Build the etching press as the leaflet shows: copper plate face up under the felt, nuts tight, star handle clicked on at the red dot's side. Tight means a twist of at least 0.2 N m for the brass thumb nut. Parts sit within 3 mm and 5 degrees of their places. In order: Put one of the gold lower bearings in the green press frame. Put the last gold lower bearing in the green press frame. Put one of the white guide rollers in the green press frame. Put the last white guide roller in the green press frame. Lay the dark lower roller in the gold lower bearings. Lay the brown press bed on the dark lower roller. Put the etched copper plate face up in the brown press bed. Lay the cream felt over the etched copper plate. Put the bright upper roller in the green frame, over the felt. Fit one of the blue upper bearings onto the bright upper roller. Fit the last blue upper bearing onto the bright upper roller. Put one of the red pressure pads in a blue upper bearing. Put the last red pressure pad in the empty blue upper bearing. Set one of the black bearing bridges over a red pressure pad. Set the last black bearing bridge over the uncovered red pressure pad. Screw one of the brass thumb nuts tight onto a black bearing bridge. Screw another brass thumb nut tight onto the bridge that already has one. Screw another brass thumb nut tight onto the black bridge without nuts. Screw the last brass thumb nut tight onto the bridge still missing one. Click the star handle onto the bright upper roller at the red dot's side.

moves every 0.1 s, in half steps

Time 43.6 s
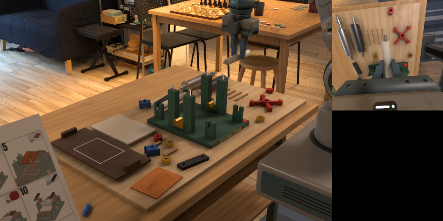C525 R557609576500600500574500432021e582504509

R464466382
R461480379
R461496377
R461508377498500500500
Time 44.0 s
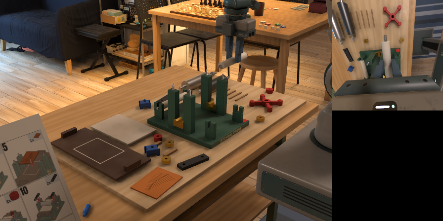C525 R551605555500600500574500432021e587497493

R464526384
R468544396
R474562417
R479572439
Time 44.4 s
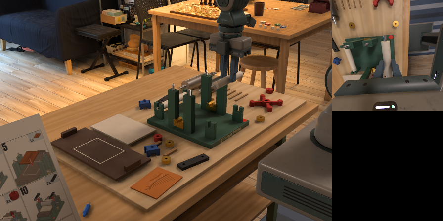C525 R544614532501600500574499432021e587495486

R487582460
R494586475
R498576486
R497556494
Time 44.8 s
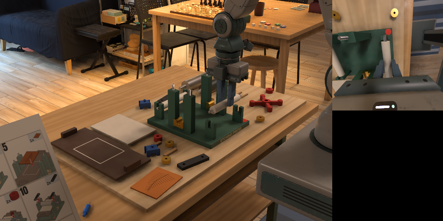C525 R543628527501600499574499432021e578499492

R500530498
R500512500
hold
hold
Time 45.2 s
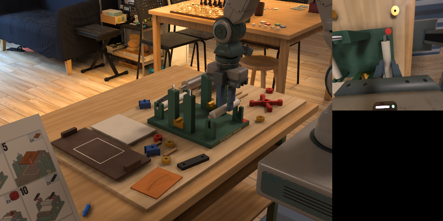C525 R542632527500600499574499432021e576500495

R500504500498500500500
R502508500
R502510500
R500512500
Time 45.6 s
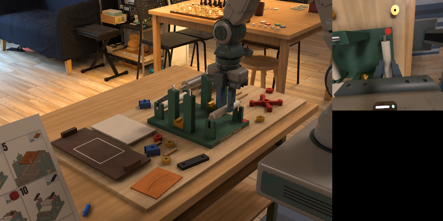C525 R543633527500600499574499432021e575501496

R500512500
R500514500
R500514500
R500514500
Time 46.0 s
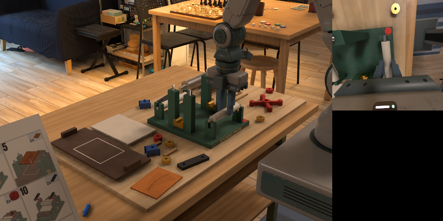C525 R543635527500600499574499432021e574502497

hold
hold
hold
R500510500
R500518500
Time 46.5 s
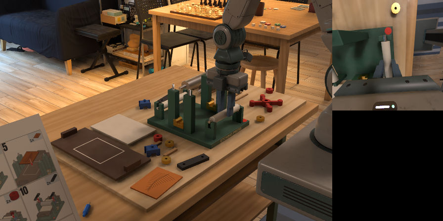C525 R543636527500600499574499432021e573502498

R500520500
R500518500
R500514500
R500510500
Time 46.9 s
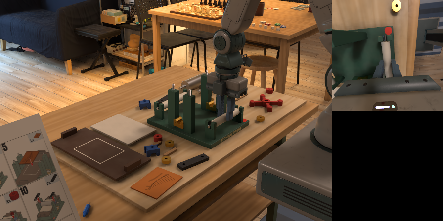C525 R543639527500600499574499432021e571504500

hold
hold
R500504500498500500510
hold
